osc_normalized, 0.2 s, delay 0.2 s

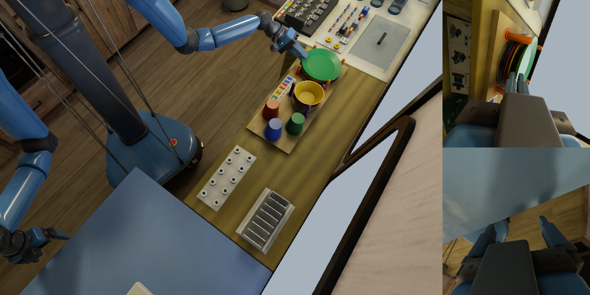R 399 -431 806, 0 0 -100, 0 -100 0, 94. L 399 727 829, 80 35 -48, 44 19 88, 7. Base. Camera 800 -14 1671, -33 23 -91, 64 77 -3

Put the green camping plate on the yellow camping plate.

[0.000, 0.000, 0.000, 0.000, 0.000, 0.000, -1.00, -0.062, -0.023, 0.039, 0.000, 0.000, 0.000, 0.82, 0.000, 0.000, 0.000]
